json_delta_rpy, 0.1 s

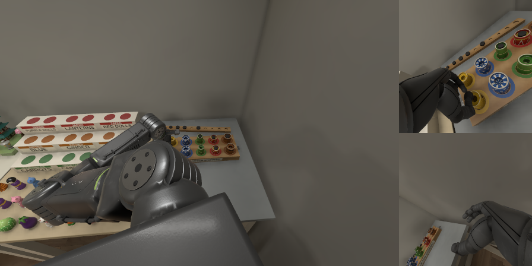R 308 -3 148, -8 99 -14, 97 4 -25, 55, tips 12 6 104, 20 73 106, 6 73 105, -9 34 55, -18 32 50. L 120 569 90, 6 -17 -98, -27 -95 14, 8, tips 15 -24 90, 15 -52 92, 6 -38 55, -8 -35 49, -18 -34 45. Base. Head 69 44. Camera 79 78 627, 26 67 -69, 93 -36 0

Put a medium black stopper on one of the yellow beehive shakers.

{"left": {"position": {"x": 0.0, "y": 0.0, "z": -2.8}, "rotation": {"roll": 0.5, "pitch": -0.7, "yaw": 0.3}, "grip": 0.00}}
